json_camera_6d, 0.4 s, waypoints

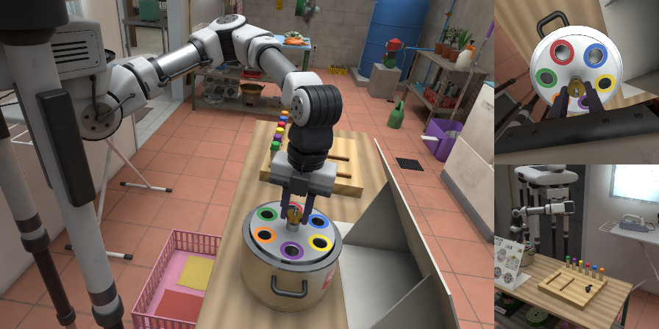R 94 98 609, -7 85 52, 94 23 -24, 31. Base. Camera 570, 7 -85 -52
{"arm": {"position": [0.094, 0.098, 0.609], "rotation": [0.326, -0.475, 0.817, 0.943, 0.227, -0.244], "gripper": 0.031}, "base": [0.000, 0.000, 0.000]}

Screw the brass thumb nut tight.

{"arm": {"position": [0.095, 0.098, 0.610], "rotation": [0.898, -0.175, 0.403, 0.434, 0.498, -0.751], "gripper": 0.021}, "base": [0.000, 0.000, 0.000]}
